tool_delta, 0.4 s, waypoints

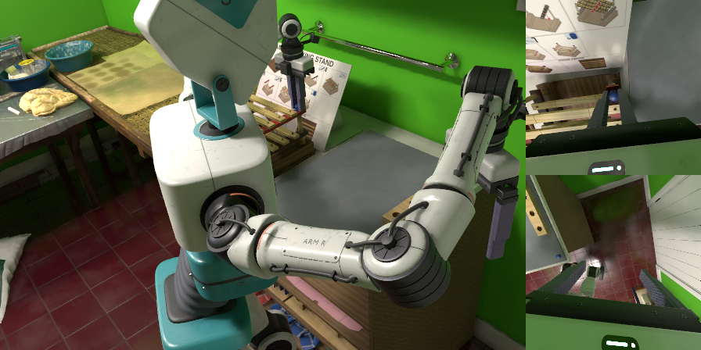R 283 605 670, 0 100 0, 24 0 -97, 128. L 19 734 1458, 0 100 0, 65 0 -76, 21. Base. Camera 923, -7 56 83, 99 13 0

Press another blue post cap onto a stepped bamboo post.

R500500499 L500500491500499500479 B500500500
